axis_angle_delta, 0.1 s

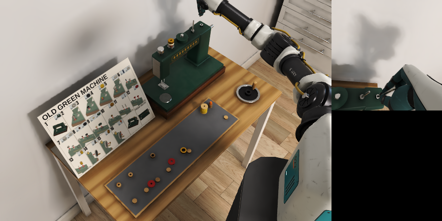R 404 -780 358, 4 -5 -100, 50 -86 6, 0, tips 15 39 124, 16 55 126, 7 45 65, -10 42 57, -22 41 52. Base. Camera 261 391 1222, 15 -59 -80, -97 -24 0

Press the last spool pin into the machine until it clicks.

position: -0.1 -0.4 0.0; rotation: -0.25 0.08 -0.97 0.7; thumb: 0.1 0.7 -0.2; index: 0.1 -0.7 -0.3; middle: 0.0 0.0 0.0; ring: 0.0 -0.1 0.0; little: 0.0 0.0 0.0
base: 0.0 0.0 0.0
